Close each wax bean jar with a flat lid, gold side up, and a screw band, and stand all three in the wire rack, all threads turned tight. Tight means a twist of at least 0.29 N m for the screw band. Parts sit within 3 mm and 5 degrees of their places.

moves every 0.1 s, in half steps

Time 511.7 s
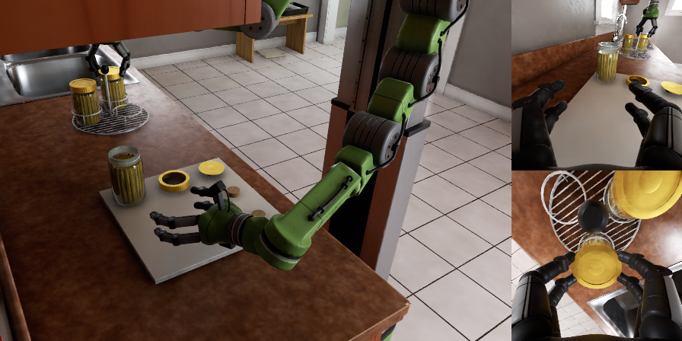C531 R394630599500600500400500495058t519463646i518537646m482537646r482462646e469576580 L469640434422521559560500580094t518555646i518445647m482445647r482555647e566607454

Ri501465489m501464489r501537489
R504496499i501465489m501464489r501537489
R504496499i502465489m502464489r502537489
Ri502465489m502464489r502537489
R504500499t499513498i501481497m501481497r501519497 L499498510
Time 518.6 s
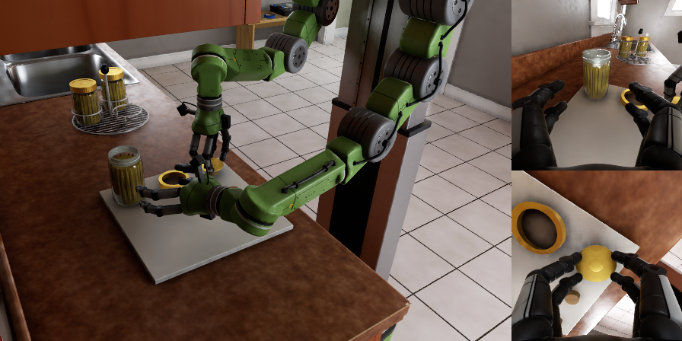C531 R479649501500600500541500591041t518472646i518529646m482529646r482469647e528598560 L458639454422521559560500580094t518555646i518445647m482445647r482555647e566609464

R462456481500462500500t500506498i500489497m500489497r500513497
R449446475500446500500t500507498i500488497m500487497r500515496
R439436472500432500500
R435430471499424502500i500488497
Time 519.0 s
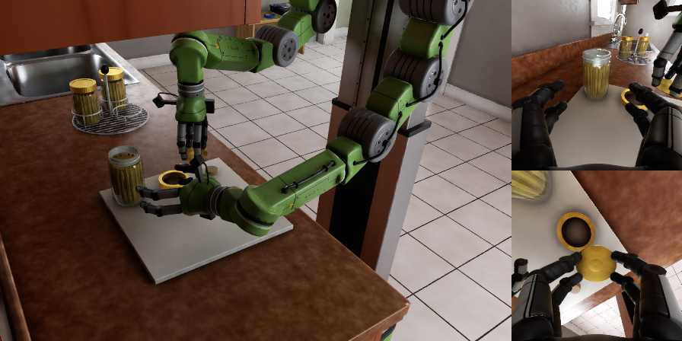C531 R468638495501600501501499600041t518472646i518529646m482529646r482469647e521590552 L458639454422521559560500580094t518555646i518445647m482445647r482555647e566609464

R432430470499420502500
R430430470499418502500
R428434469500418500500
R428442467498418499500
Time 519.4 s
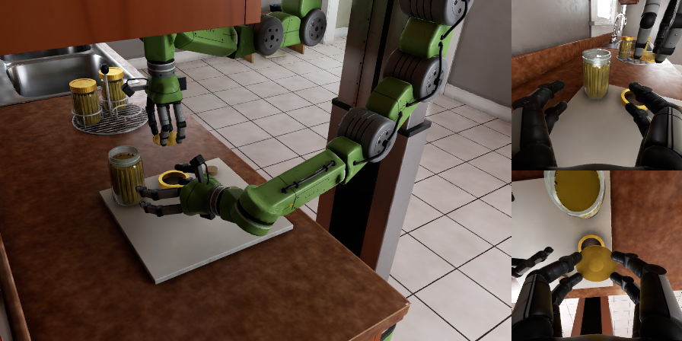C531 R453625489501600501446500584041t519472646i518529646m482529646r482469647e509580542 L458639454422521559560500580094t518555646i518445647m482445647r482555647e566609464

R429456465498424501500
R431472464498432501500
R446486470499448502500
R470494483499470502500
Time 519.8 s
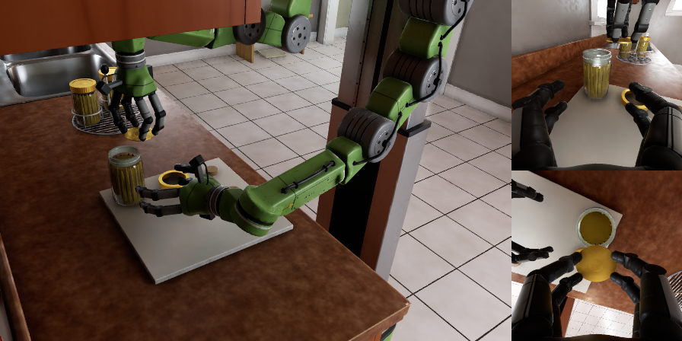C531 R440620482501600501416500554041t519472646i518529646m482529646r482469647e497571533 L458639454422521559560500580094t518555646i518445647m482445647r482555647e566609464

R490498493499488502500
R500500500498496501500 L503498503
hold
hold
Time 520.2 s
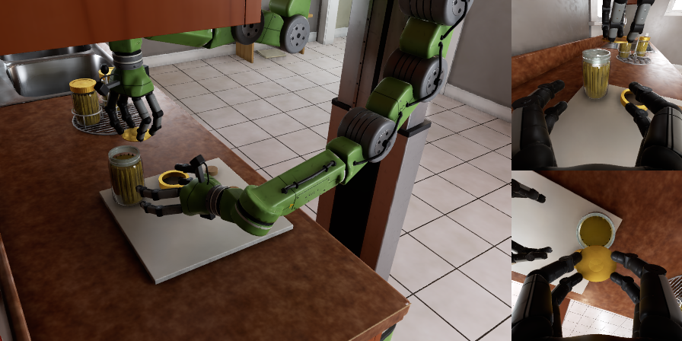C531 R440619481500600500414500551041t519472646i518529646m482529646r482469647e496570532 L458639454422521559560500580094t518555646i518445647m482445647r482555647e566609465

R500498500499500502500
R500500500
hold
R501500498
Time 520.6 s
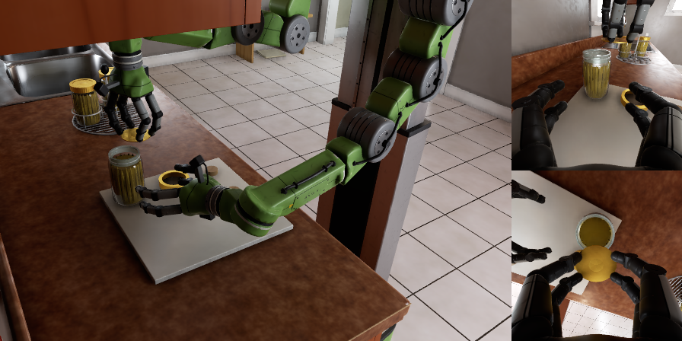C531 R439620481500600500414500551041t519472646i518529646m482529646r482469647e496570532 L458639454422521559560500580094t518555646i518445647m482445647r482555647e566609464

R498500493
R491502481
R482504468
R477512462
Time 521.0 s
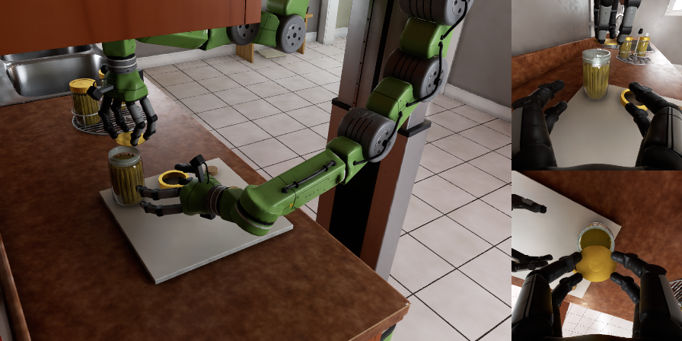C531 R436620476500600500414500551041t519472646i518529646m482529646r482469647e493570529 L458639454422521559560500580094t518555646i518445647m482445647r482555647e566609464

R479522465
R486526477
R496522491
R504514501
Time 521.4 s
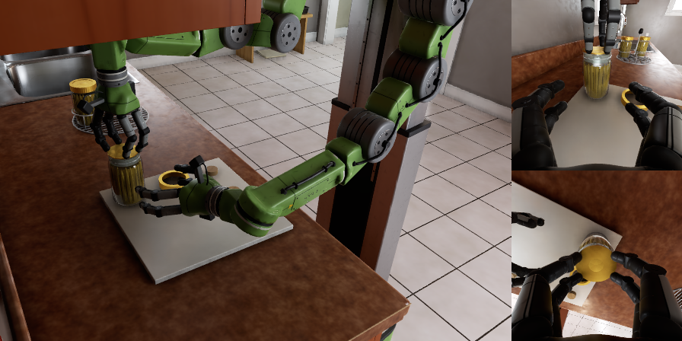C531 R433626472500600501414500551041t519472646i518529646m482529646r482469647e490571524 L458639454422521559560500580094t518555646i518445647m482445647r482555647e566609465

hold
hold
hold
hold
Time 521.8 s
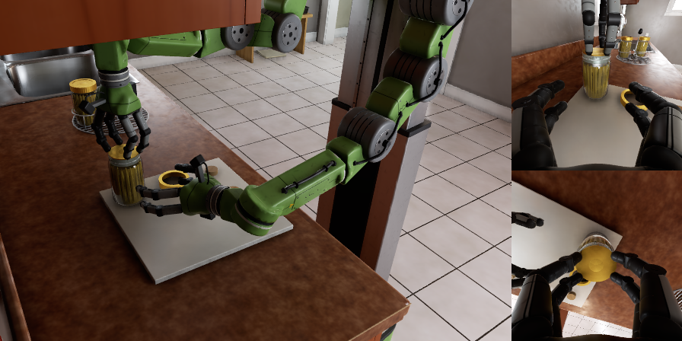C531 R434626472500600500414500551041t519472646i518529646m482529646r482469647e490572525 L458639454422521559560500580094t518555646i518445647m482445647r482555647e566609464

Re493518494
Re493518494
hold
Rm500488497r500514496e495508496 Le497496497
